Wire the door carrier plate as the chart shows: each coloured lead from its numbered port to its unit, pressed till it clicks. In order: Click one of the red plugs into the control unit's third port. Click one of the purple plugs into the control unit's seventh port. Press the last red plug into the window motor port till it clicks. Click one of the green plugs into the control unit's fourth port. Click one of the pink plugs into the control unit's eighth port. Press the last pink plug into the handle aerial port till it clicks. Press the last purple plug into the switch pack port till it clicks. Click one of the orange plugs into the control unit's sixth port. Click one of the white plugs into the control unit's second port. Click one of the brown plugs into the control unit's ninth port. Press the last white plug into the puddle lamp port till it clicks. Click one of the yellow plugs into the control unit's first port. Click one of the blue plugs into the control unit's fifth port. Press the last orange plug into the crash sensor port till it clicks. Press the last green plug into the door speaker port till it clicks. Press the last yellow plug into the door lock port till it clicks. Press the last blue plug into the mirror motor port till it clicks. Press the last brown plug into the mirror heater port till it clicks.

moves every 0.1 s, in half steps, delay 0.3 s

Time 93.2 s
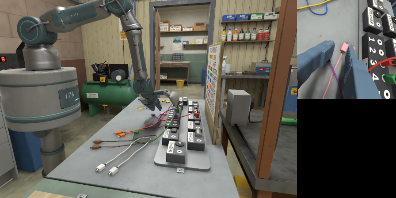C515 R516583506538566564591483463026e468449467

R507520510
R506512502
R504508498
R503510500
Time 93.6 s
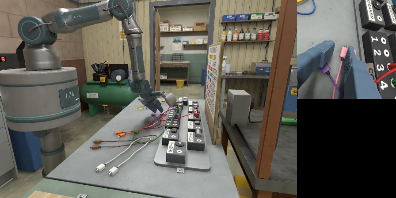C515 R519588511546569555586481452026e469451475

R504514501
R506518502
R506520502
hold
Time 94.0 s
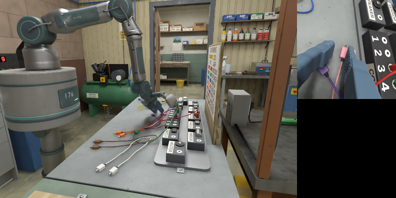C515 R519589511546569556586481452026e469452475

R506520502
hold
hold
R505512504497502500495
